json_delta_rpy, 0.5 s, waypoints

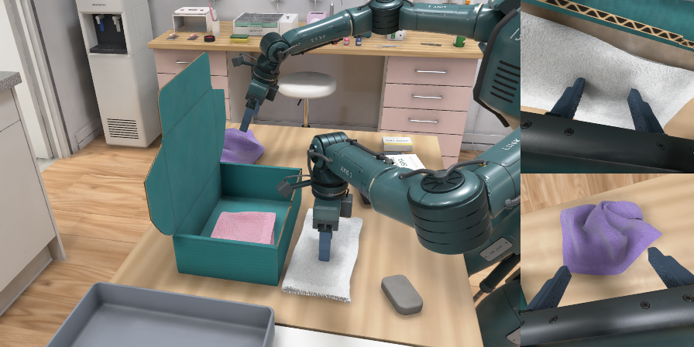R 678 -201 905, 35 -1 -94, -1 -100 0, 110. L 426 198 819, 1 1 -100, 2 -100 -1, 62. Base. Camera 371 948 1411, 21 -84 -50, -97 -22 -3

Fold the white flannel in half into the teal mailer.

{"right": {"position": {"x": 0.4, "y": 0.1, "z": -0.2}}, "left": {"position": {"x": -0.3, "y": 0.4, "z": -3.0}, "rotation": {"roll": -0.2, "pitch": -0.1, "yaw": 0.0}, "grip": 0.42}}
